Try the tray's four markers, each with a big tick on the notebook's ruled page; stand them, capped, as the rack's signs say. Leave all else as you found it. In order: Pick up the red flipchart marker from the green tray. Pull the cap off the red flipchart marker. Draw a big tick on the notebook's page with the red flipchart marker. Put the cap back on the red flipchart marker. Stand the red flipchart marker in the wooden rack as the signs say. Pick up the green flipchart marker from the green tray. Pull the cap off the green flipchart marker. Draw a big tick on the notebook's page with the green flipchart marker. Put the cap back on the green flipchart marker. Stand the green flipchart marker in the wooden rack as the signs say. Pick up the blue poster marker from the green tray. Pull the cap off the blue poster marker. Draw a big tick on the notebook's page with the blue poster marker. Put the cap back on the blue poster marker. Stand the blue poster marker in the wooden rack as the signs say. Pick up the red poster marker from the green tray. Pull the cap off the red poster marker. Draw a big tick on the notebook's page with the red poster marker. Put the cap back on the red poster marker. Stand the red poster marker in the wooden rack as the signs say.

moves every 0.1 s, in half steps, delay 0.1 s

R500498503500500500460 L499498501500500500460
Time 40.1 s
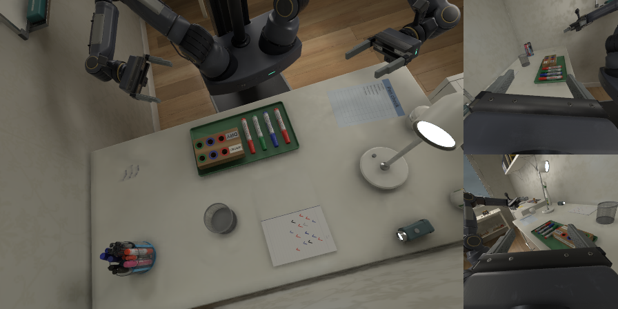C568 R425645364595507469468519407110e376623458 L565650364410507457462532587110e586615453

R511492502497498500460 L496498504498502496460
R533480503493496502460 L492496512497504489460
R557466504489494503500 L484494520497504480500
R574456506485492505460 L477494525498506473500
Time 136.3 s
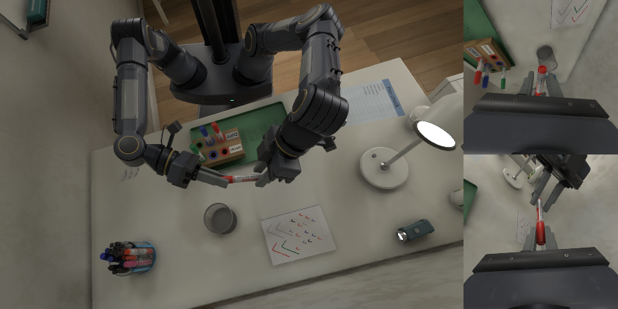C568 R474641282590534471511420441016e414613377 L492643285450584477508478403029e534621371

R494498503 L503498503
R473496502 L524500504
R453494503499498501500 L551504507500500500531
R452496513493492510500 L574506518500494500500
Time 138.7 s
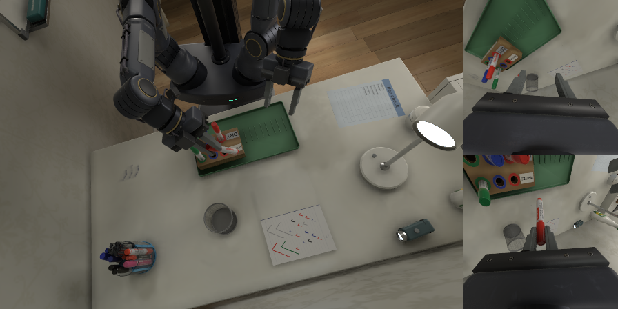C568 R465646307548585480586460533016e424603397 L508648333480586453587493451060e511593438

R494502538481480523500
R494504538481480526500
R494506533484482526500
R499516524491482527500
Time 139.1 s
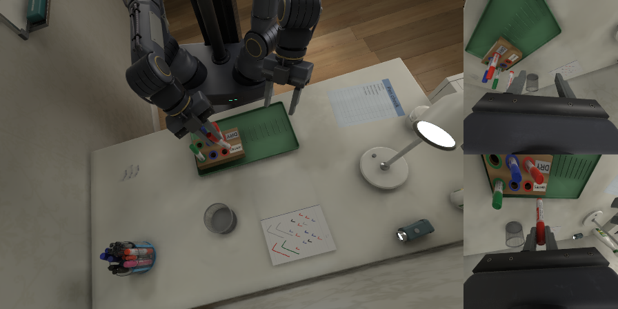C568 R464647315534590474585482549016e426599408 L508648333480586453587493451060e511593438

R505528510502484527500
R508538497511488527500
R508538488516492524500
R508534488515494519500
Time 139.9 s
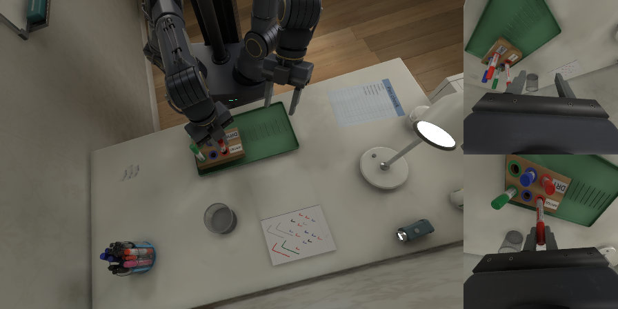C568 R467659314511599487580500560016e437609396 L508648333480586453587493451060e511593438

hold
hold
hold
R499496501
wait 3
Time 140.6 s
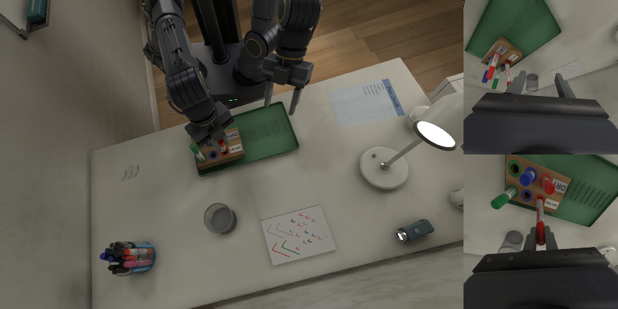C568 R467659314510599487580500560016e437609396 L508648333480586453587493451060e511593438

R499506501
R500516503
R503514500
R503506497497500500500
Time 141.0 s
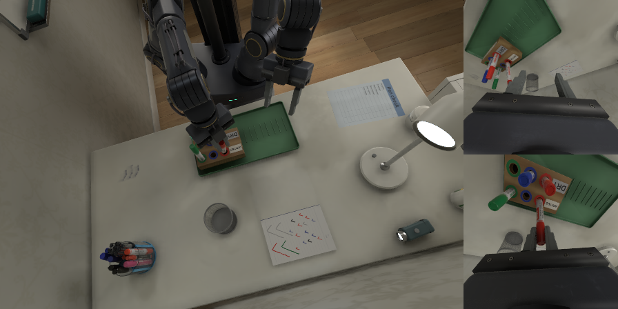C568 R467661314510599487580500560016e437609396 L508648333480586453587493451060e511593438

R496502502491500495500
R490502513486500489500e487472546
R484504520477500484500e477460566
R482506522475500482500e464458570
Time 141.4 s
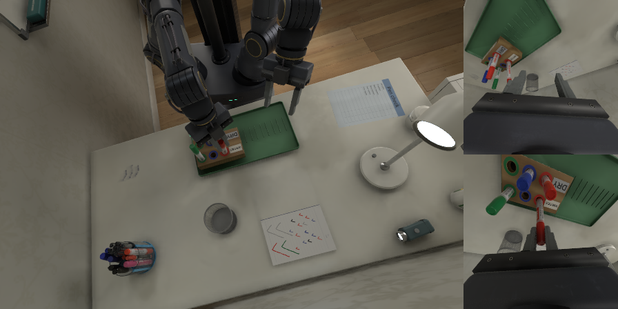C568 R466662316517596477580500560016e434604405 L508648333480586453587493451060e511593438

R486504515484500488500e472472545
R493500507
hold
L500500503
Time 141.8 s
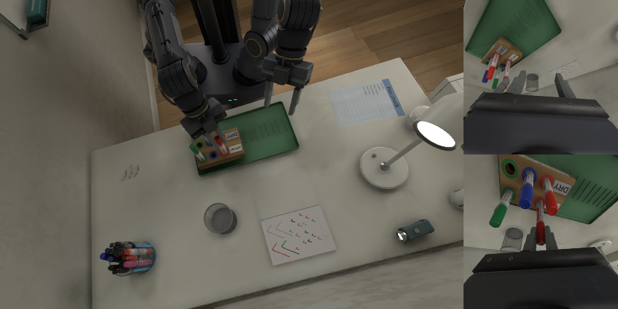C568 R464663317522593470580500560016e431600410 L508648333480586453587493451060e511593438

hold
R499500501499500499500
R495510506493500496500
R493518510491500495500
R496518507493500496500
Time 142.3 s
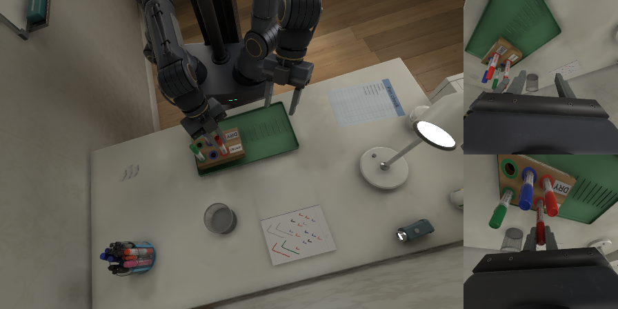C568 R464665318524592468580500560016e429599412 L508648333480586453587493451060e511593438

R497516503497500497510 L499498501
R499508501500500500509
hold
R500498503500500500500
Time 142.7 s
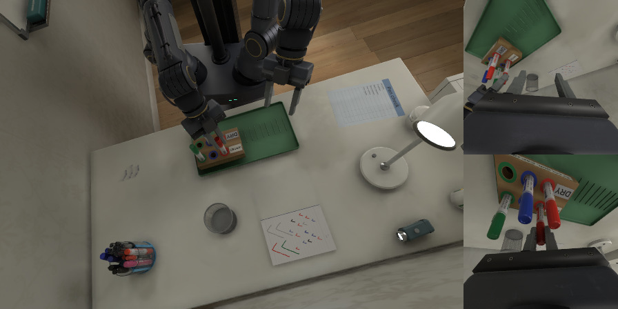C568 R464667318525591466580500560025e429599412 L508648333480586453587493451060e511593438

R497496503
R497484503
R497468503
R499442504
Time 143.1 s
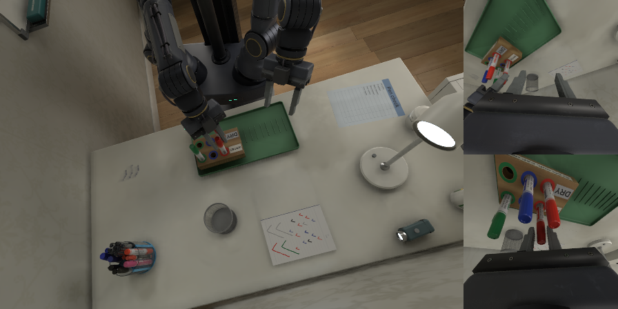C568 R463665318525591466580500560025e428599413 L508648333480586453587493451060e511593438

R493422510
R477416530e473484532
R459420555500500500535e458478551
R448432569e441476563
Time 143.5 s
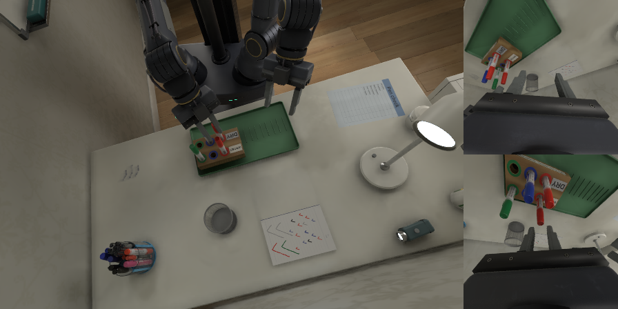C568 R460650323525591466580500560025e422595420 L508648333480586453587493451060e511593438

R444444574e431480564
R452458565e438486554
R466472548
R481486526
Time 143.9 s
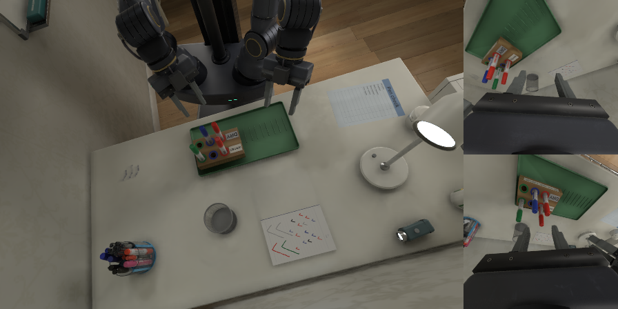C568 R450638337526590466580500560058e409592431 L508648333480586453587493451060e511593438

hold
hold
hold
hold
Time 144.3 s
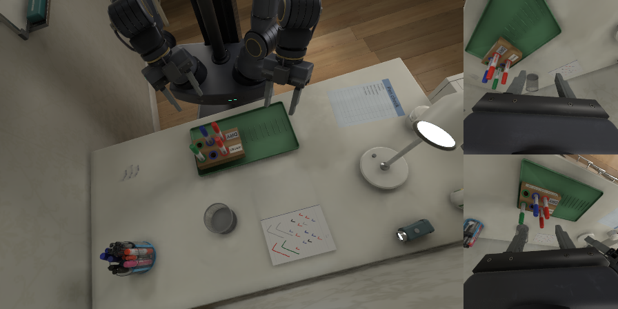C568 R448637339525591466580500560060e408592432 L508648333480586453587493451060e511593438

hold
hold
hold
R499500501
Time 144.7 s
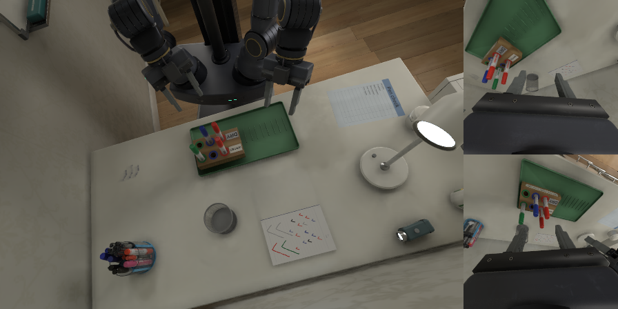C568 R448637339525591466580500560060e408592432 L508648333480586453587493451060e511593438

hold
hold
hold
hold
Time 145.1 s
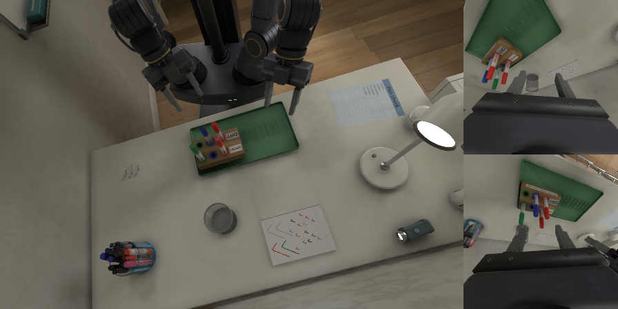C568 R448638339525591466580500560060e408592432 L508648333480586453587493451060e511593438

done
